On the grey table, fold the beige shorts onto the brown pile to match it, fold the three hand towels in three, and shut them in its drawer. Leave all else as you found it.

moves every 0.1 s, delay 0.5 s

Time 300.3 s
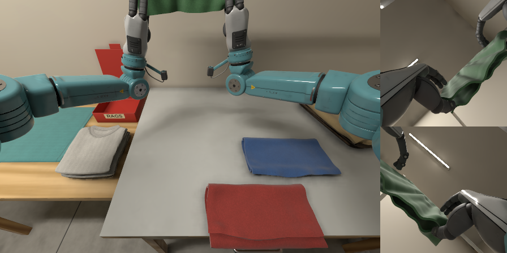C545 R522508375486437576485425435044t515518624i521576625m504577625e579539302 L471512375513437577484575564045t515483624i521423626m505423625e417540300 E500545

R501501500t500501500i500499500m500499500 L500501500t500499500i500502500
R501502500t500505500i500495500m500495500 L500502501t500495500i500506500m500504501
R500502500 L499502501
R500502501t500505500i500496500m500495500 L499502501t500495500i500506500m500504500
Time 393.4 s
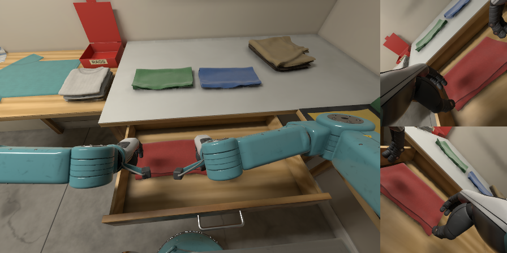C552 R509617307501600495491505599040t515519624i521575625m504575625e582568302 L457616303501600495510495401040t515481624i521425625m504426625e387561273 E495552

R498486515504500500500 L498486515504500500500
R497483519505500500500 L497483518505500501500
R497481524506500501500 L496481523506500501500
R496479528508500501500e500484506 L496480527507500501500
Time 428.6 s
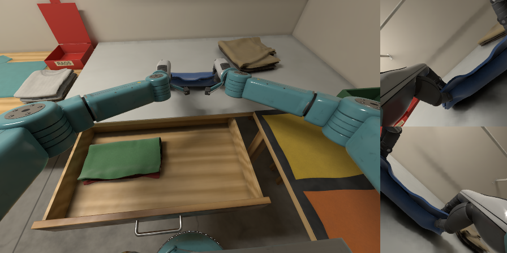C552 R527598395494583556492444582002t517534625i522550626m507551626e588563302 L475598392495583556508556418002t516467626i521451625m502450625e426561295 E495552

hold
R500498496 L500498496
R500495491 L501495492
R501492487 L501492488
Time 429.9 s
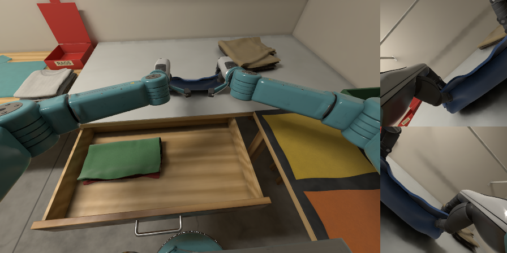C552 R528590382494583556492444582002t517534625i522550626m507551626e597561298 L477590378495583556508556418002t516467626i521451625m502450625e418559293 E495552

R503493474 L503493474e495496499
R502495473 L503495474
R503497473 L503497473499500500500
R503498473499500499500 L503498472
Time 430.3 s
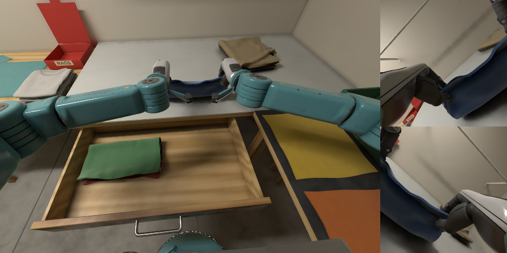C552 R530586371494583556492444582002t517534625i522550626m507551626e603559295 L478586367495583556508556418002t516467626i521451625m502450625e414559292 E495552

R503500470498500499500 L503499469498500500500
R503501467498500500500e508498493 L503501468e501502500
R504501470498500500500 L504502470498499500500e503500501
R503502475 L503502475e504503500
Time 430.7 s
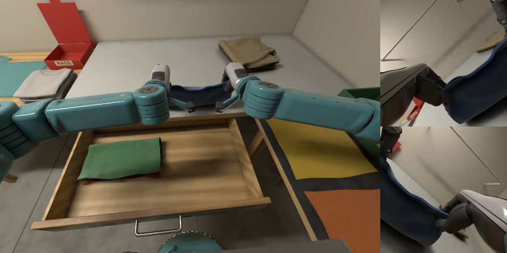C552 R531583359494583556492444582002t517534625i522550626m507551626e607559291 L479583356495583556508556418002t516467626i521451625m502450625e412559291 E495552

R502505484498500500500 L502504484498500501500
R500507493498500500500 L501508493498500501500
R500512498498500499500 L501512498498500500500
R500515499 L500515499
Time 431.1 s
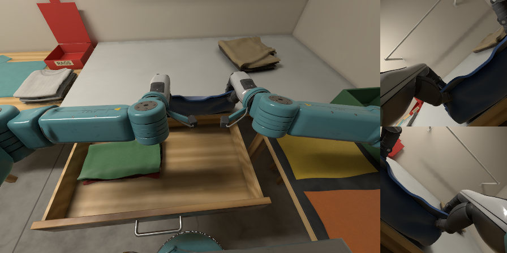C552 R533584345494584554492446584002t517533625i522550626m507551626e610559289 L481584341495584554509554416002t516467626i521451625m502450625e411560291 E495552

R500514500499500500500 L500514500
R500511500 L500511500499500500500
R500506500 L500506500
R500502500
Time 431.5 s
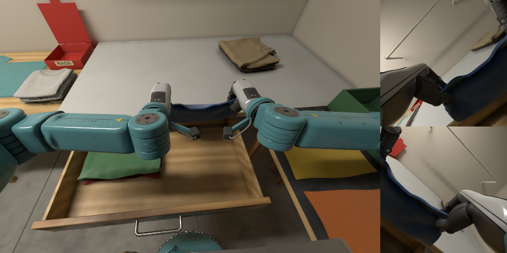C552 R533588342495585552491448585002t517533625i522550626m507551626e611560287 L481588338495585552508552415002t516467626i521451625m502450625e412562290 E495552

hold
hold
hold
hold
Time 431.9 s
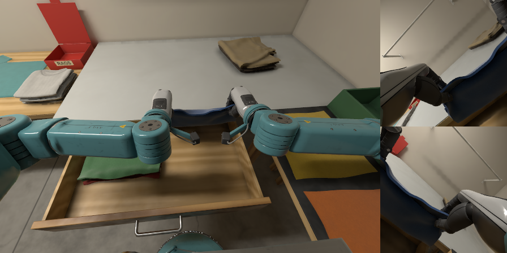C552 R533592342495586551492448585002t517533625i522550626m507551626e611562286 L481592338495586551509551415002t516467626i521451625m502450625e412565289 E495552

R500497496 L500497496
R501493492 L501493492
R501491489 L501491489
R501492489 L501492489
R501495492 L501495492e502497502
R501499495 L501499495e501497502
R500504499 L500504499
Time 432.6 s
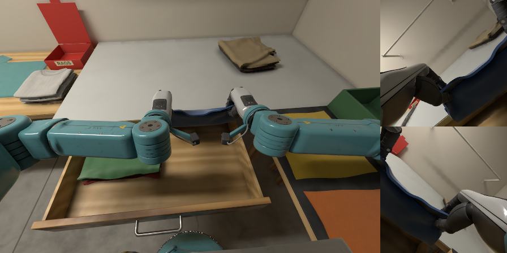C552 R533591340495586551492448585002t517533625i522550626m507551626e611562286 L481591337495586551508551415002t516467626i521451625m502450625e412565289 E495552

R500508502 L500508502
R499508503 L499509504
R500507503 L499507504
R500504502 L500504502
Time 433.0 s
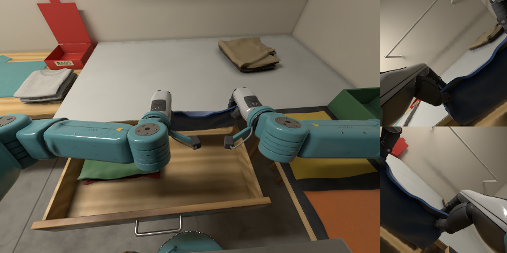C552 R533588337495586552492448585002t517533625i522550626m507551626e612562286 L482588333495586551509551415002t516467626i521451625m502450625e413564290 E495552

hold
hold
R500500500
hold
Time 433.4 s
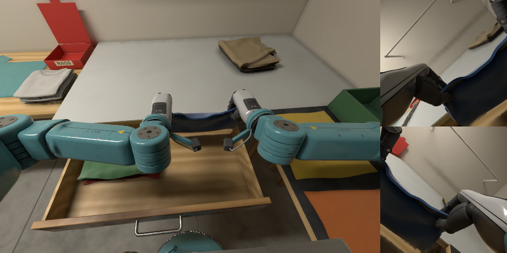C552 R533591337495586551492448585002t517533625i522550626m507551626e611563285 L481591334495586551509551415002t516467626i521451625m502450625e412565289 E495552

hold
hold
hold
hold
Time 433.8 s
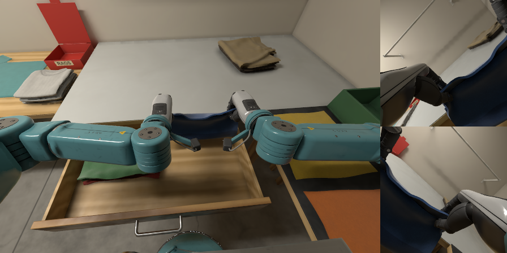C552 R533592338495586551492448585002t517533625i522550626m507551626e612563285 L482592334495586551508551415002t516467626i521451625m502450625e413565289 E495552

hold
hold
hold
hold
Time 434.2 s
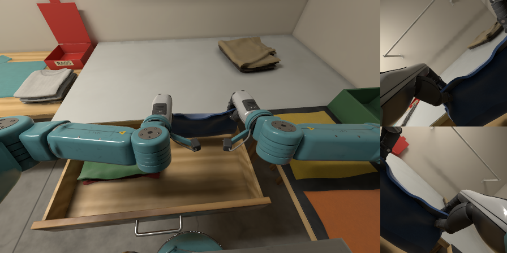C552 R533592338495586551492448585002t517533625i522550626m507551626e612563285 L482592334495586551508551415002t516467626i521451625m502450625e413565289 E495552

hold
hold
hold
hold
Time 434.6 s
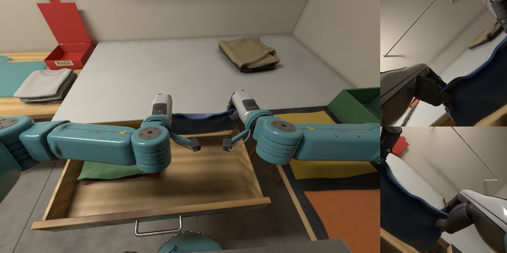C552 R533592338495586551492448585002t517533625i522550626m507551626e612563285 L482592334495586551508551415002t516467626i521451625m502450625e413565289 E495552

hold
hold
hold
hold
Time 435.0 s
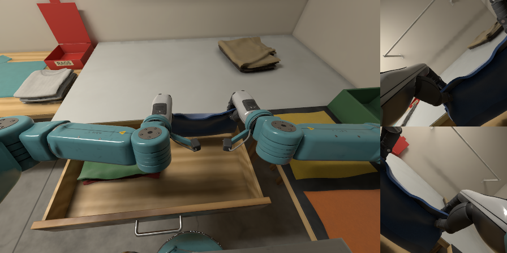C552 R533592338495586551492448585002t517533625i522550626m507551626e611563285 L482592334495586551508551415002t516467626i521451625m502450625e413565289 E495552

hold
hold
hold
hold
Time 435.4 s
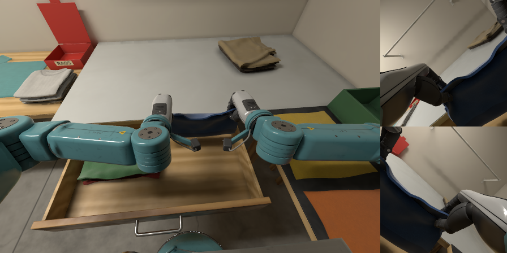C552 R533592338495586551492448585002t517533625i522550626m507551626e611563285 L482592334495586551509551415002t516467626i521451625m502450625e413565289 E495552

hold
hold
hold
hold
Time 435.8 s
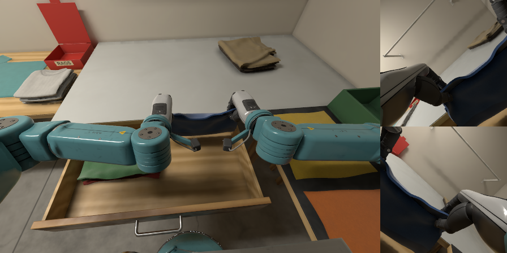C552 R533592338495586551492448585002t517533625i522550626m507551626e612563285 L482592334495586551508551415002t516467626i521451625m502450625e413565289 E495552

hold
hold
hold
hold
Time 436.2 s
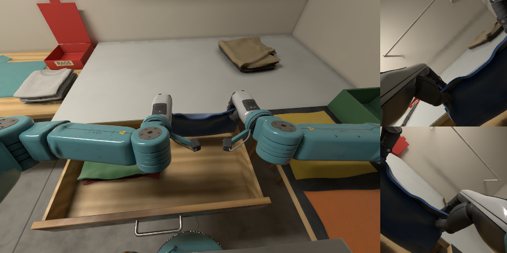C552 R533592338495586551492448585002t517533625i522550626m507551626e612563285 L482592334495586551509551415002t516467626i521451625m502450625e413565289 E495552

hold
R500502501 L500502501
R500505502 L500505502
R499508503 L499507503
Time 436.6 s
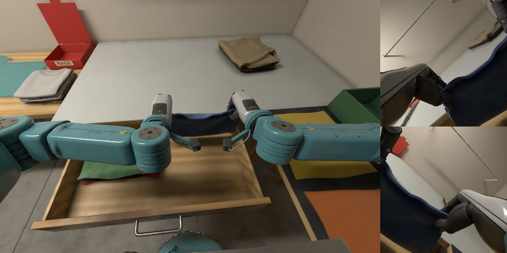C552 R533592338495586551492448585002t517533625i522550626m507551626e612563285 L482592334495586551508551415002t516467626i521451625m502450625e413565289 E495552

R499509504 L499509504
R499511505e499501501 L499511505
R499512505 L499513505
R499513504 L499513504
R499514503 L499513503
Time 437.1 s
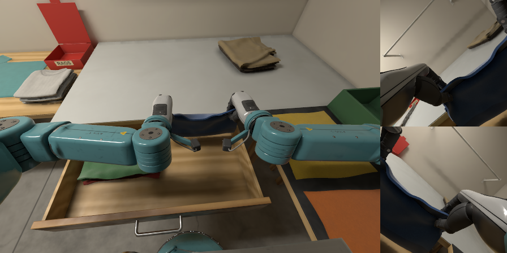C552 R533594339495586551492448585002t517533625i522550626m507551626e611564285 L481594335495586551509551415002t516467626i521451625m502450625e412566289 E495552

R500514503 L499514503501500500500e500503498
R500515502 L500515502e500504498
R500515501501500500500 L500515501501500500500e501506498
R500515500502500500500 L500515500501500500500e501507497
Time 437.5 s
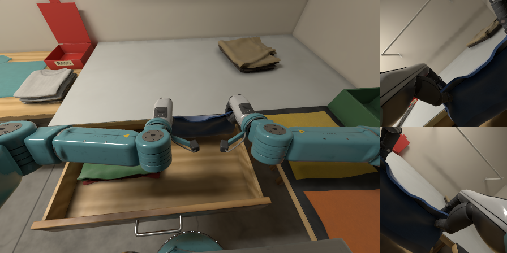C552 R533599340495586551492448585002t517533625i522550626m507551626e610566285 L481599337495586551508551415002t516467626i521451625m502450625e412568288 E495552

R500513499 L500513499e501506497
R500512496 L501513496501500500500
R501512492501499500500 L501512493
R501511490 L501511490501500500500
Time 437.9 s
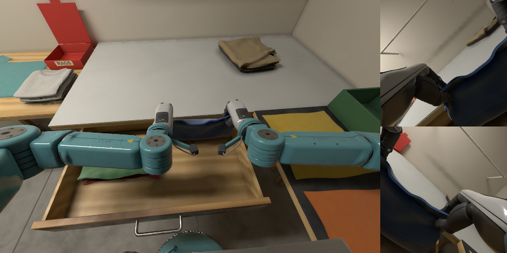C552 R533605341495585552492448585002t517533625i522550626m507551626e610568284 L481605338495585552508552415002t516467626i521451625m502450625e412571287 E495552

R501511489 L501511488
R501510489499500500500 L501510489500500500500
R501510489498500500500 L501510490498500500500
R501509490498500500500 L501510489497500500500
